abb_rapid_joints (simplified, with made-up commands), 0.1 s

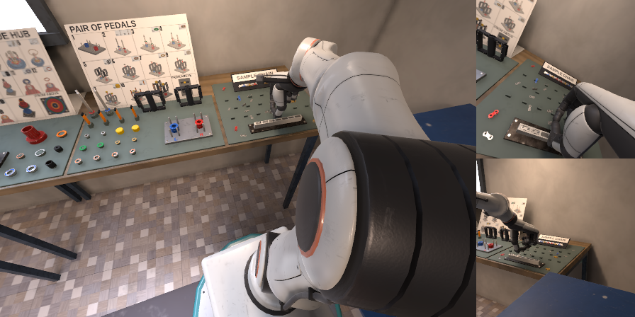R joints 32 -13 121 7 40 -34, 515 -218 48, 6 4 -100, 95 -32 5, 0, tips 24 56 154, 26 75 157, 9 62 95, -14 58 86, -29 55 78. Torso joints 251. Base. Camera 11 109 510, 59 -21 -78, -36 -93 -1
MoveAbsJ [31.6,-13.2,120.9,7.4,40.4,-33.8], v10, fine, tool0;
g_MoveTo 0.0;
Set_thumb [24.4,56.4,154.2];
Set_index [26.5,75.0,156.5];
Set_middle [9.1,62.0,95.4];
Set_ring [-13.7,57.7,85.7];
Set_little [-29.3,54.9,77.9];
Set_torso [250.8];
Set_base [0.0,0.0,0.0];

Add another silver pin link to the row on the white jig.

MoveAbsJ [32.3,-13.5,120.8,7.0,41.7,-35.0], v80, fine, tool0;
Set_thumb [24.7,58.5,153.2];
Set_index [27.2,72.5,155.0];
Set_middle [9.0,62.0,95.3];
Set_ring [-13.9,58.0,85.5];
Set_little [-28.5,54.7,77.7];
Set_base [0.0,-0.1,0.0];
